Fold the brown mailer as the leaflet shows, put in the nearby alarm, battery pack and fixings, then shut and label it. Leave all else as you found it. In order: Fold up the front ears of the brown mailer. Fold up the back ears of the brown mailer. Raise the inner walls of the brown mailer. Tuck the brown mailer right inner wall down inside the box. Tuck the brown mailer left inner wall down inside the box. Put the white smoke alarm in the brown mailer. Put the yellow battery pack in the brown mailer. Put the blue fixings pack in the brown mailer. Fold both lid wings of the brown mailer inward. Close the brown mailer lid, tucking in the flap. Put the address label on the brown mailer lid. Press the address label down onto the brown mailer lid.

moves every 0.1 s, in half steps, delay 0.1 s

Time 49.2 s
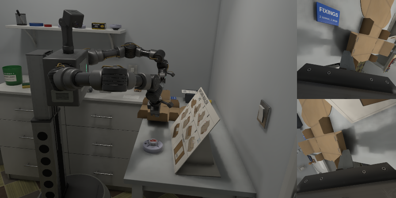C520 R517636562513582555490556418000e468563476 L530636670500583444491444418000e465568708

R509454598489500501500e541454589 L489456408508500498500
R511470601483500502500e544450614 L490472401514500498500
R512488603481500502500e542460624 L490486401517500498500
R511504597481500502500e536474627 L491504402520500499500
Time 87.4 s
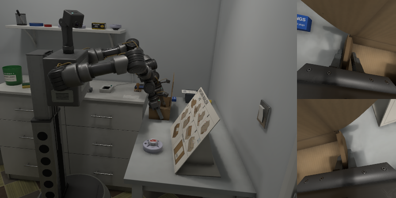C520 R526654588541591495488500401009e484557542 L534651643542591493488498401025e471559690

L501488506503500501490
L500492504503500501490
L501494502503500501491
hold
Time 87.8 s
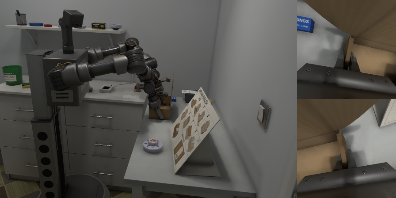C520 R526654588542591497489501401009e484557541 L534650644542591495488499401013e471558690

hold
hold
L499514498499502498497
L499528498
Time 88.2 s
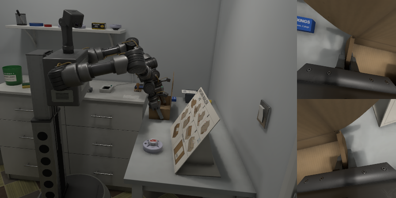C520 R526654587542591497489501401009e484557541 L534649644542591496488500401010e471557689

L499536498
L500536500
L499540498501500502500
L499540498
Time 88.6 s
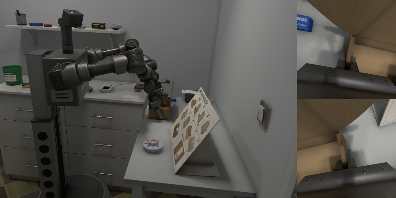C520 R526654587541591495488500401009e484557542 L534653644543590495488500401009e471560690

L501534497
hold
hold
L504530498
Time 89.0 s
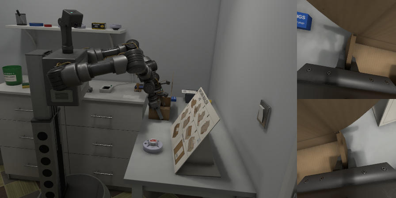C520 R526654587541591495488500401009e484558542 L533654644541591496489501401009e472561689

hold
hold
hold
hold
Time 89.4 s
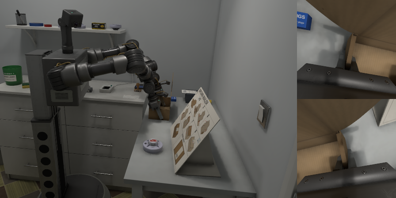C520 R526654587541591495488500401009e484558542 L533654644541591496489501401009e472561689

L504528498499502498511
hold
hold
hold
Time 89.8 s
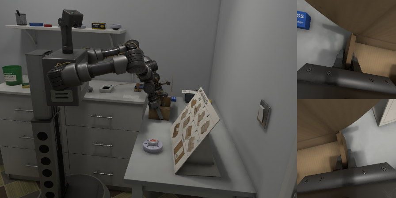C520 R526654587541591495488500401009e484558542 L533655644539592495488500401020e472561689

L506526499
L506528499
L506530499
hold
